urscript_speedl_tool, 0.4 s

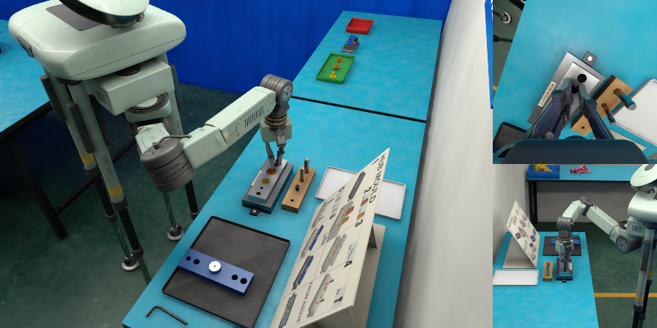R 56 749 882, 0 100 0, 99 0 15, 11. Base. Camera 1620, -3 65 76, 100 4 0

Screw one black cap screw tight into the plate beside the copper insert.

speedl(in_tool([0.001, 0.001, 0.000, 0.00, -0.01, 0.34]), a=5)
rq_move(255)
set_base([0.000, 0.000, 0.000])
